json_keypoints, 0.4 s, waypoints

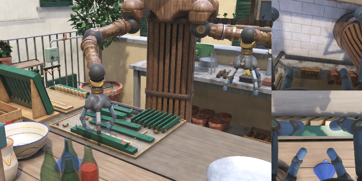R 872 -93 90, 0 0 -100, 86 50 0, 82, tips 0 -51 178, 51 0 179, 0 51 179, -50 0 179. L 396 550 244, 0 0 -100, 63 -77 0, 195, tips 0 110 179, 110 0 179, 0 -110 179, -110 0 179. Base. Camera 2086 582 728, -89 -35 -31, -37 93 1
{"right": {"points": [872.0, -93.5, 210.1, 827.7, -119.1, 90.2, 916.0, -67.8, 90.1], "thumb": [0.0, -50.8, 178.4], "index": [50.9, 0.0, 178.9], "middle": [-0.3, 51.0, 178.7], "ring": [-50.5, 0.4, 179.2]}, "left": {"points": [396.0, 550.0, 363.5, 463.8, 466.9, 243.1, 327.2, 633.4, 243.9], "thumb": [0.0, 109.7, 178.8], "index": [109.8, 0.0, 178.8], "middle": [0.0, -109.7, 178.8], "ring": [-109.8, 0.0, 178.8]}, "base": [0.0, 0.0, 0.000]}

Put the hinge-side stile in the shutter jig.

{"right": {"points": [860.9, -92.7, 180.7, 816.3, -118.2, 60.8, 904.8, -66.8, 60.6], "thumb": [0.0, -50.9, 178.4], "index": [51.5, -0.1, 178.5], "middle": [-0.1, 51.4, 178.7], "ring": [-51.0, 0.2, 179.3]}, "left": {"points": [395.7, 549.5, 363.8, 463.6, 466.5, 243.4, 326.9, 633.0, 244.2]}, "base": [0.1, 0.0, 0.000]}
